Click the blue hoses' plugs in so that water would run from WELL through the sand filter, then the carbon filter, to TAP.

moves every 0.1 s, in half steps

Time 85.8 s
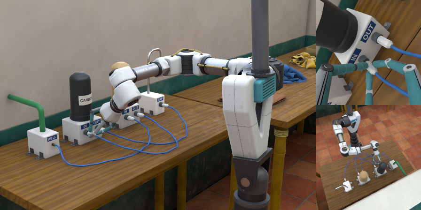C518 R431676694445569547553572455012t500493696i512509698m488509698e529610726

Rt500517492i468479484m531479484
hold
R490502511501502502500t500520491i465478482m534478482
R488502512t500521490i463476480m537476480
R486502513i462476479
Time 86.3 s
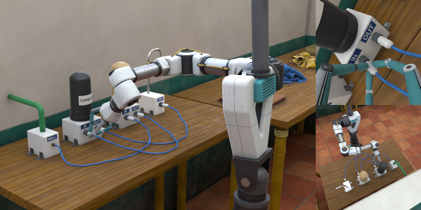C518 R431676695446569547552572454011t500494695i512509698m488509698e529610726

R485502516
R488502512m538476479
R488502512
hold
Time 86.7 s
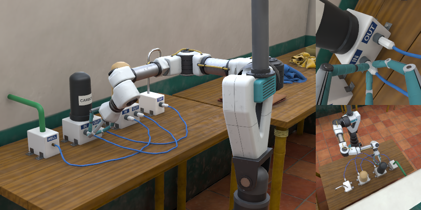C518 R430676695446569547552572454010t500496694i512510698m488509698e529611726

hold
R493502508e500494500
R497500504
R502500499
R505498496
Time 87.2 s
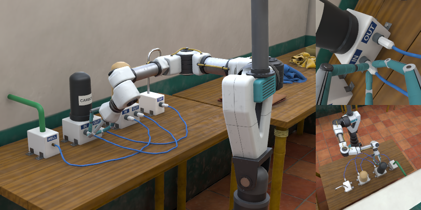C518 R430676695445569547552572454010t500495695i512509698m488509698e528610726

Rm537477480
hold
hold
Rt500516493i471484486m529484486
Rt500506498i490494496m510494496
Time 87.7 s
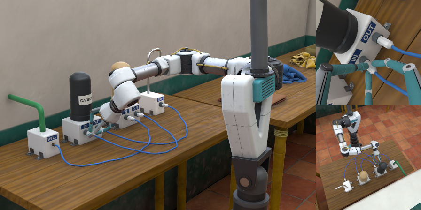C518 R430676695445569548552573455011t500494695i513508699m487508699e528610726

Rt500499500i501500500m499500500
Rt500498500i501500500m499500500
R499498498t500498500i501500500m499500500
R499498498
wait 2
R506478493t500498500i502501500m499501500
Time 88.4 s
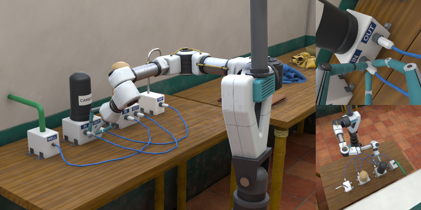C518 R430676695445569548552572454016t500492695i514509699m485509699e528609726

R510456489m499501499
R520436482
R527426474t500494502i502501500m499500500
R533430471t500492503m498500501
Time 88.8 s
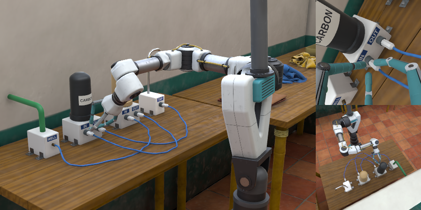C518 R433666692445569548552573455022t500486696i517510699m483510698e529605727

R534436469t500492503
R533448471t500495502
R526458475i501500500
R517472481t500498501
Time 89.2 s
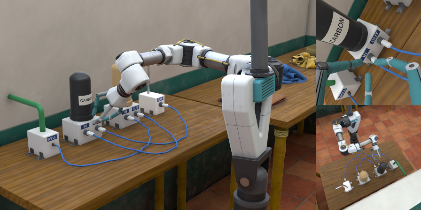C518 R438658688445569548552573455028t500480699i518511699m482510699e529601726

hold
hold
hold
hold
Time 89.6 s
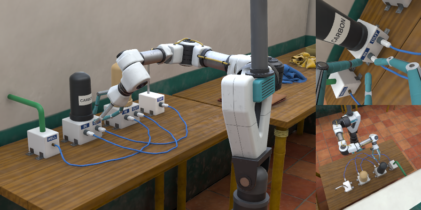C518 R439657688445569548552572454029t500479700i518511699m482510699e529600726

hold
hold
hold
hold
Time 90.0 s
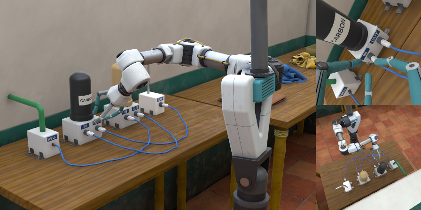C518 R439657688445569548552572454029t500479700i518511699m482510699e529600726

hold
hold
hold
hold
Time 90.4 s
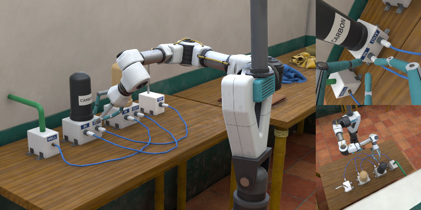C518 R439657688445569548552572454029t500479700i518511699m482510699e529600726

done
